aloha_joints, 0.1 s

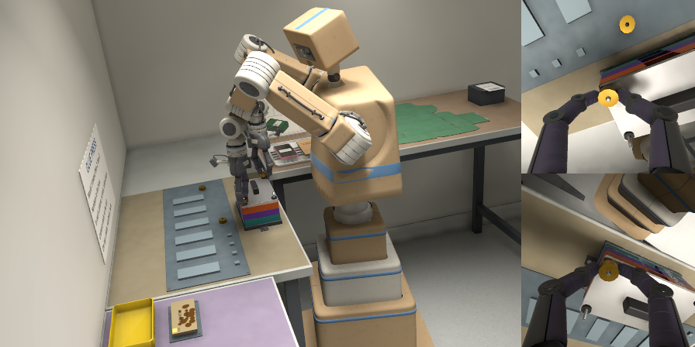R joints 128 2 -102 118 -64 26 85, 280 -65 99, 0 0 -100, -54 84 0, 21, tips 0 -19 146, 0 19 147. L joints 141 5 -128 114 -42 31 -84, 340 119 99, 0 0 -100, -17 -99 0, 19, tips 0 18 146, 0 -17 146. Torso joints 394. Base. Camera 198 1623 810, 5 -92 -39, -99 0 -12
[2.456, 0.093, -2.232, 1.998, -0.741, 0.537, -1.458, 0.15, 0.000, 0.018, 0.146, 0.000, -0.017, 0.146, 2.239, 0.043, -1.787, 2.055, -1.112, 0.450, 1.483, 0.17, 0.000, -0.019, 0.146, 0.000, 0.019, 0.147, 0.394, 0.000, 0.000, 0.000]

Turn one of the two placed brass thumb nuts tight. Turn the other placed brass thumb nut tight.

[2.469, 0.084, -2.256, 1.996, -0.710, 0.543, -1.987, 0.04, 0.000, 0.011, 0.143, 0.000, -0.007, 0.142, 2.214, 0.047, -1.762, 2.045, -1.150, 0.445, 2.001, 0.05, 0.000, -0.016, 0.145, 0.000, 0.012, 0.145, 0.394, 0.000, 0.000, 0.001]
